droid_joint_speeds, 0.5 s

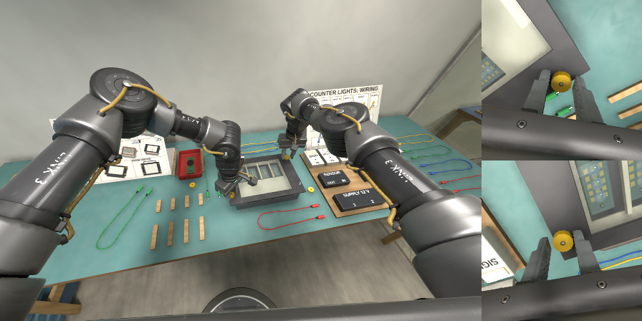R joints 85 5 -122 26 -69 26 118, 687 -251 941, 0 0 -100, 0 100 0, 31. L joints 98 -4 -126 89 -54 8 -126, 494 15 941, 0 0 -100, -77 64 0, 31. Torso joints 838. Base. Camera 129 -4 1533, 67 -3 -74, -5 -100 0

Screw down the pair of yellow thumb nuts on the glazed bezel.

[0.11, 0.05, -0.31, 0.33, 0.29, 0.17, -1.86, 0.71, -0.21, 0.11, 0.37, -0.08, -0.38, -0.18, 2.04, 0.71, 0.000, 0.000, 0.000, 0.000]
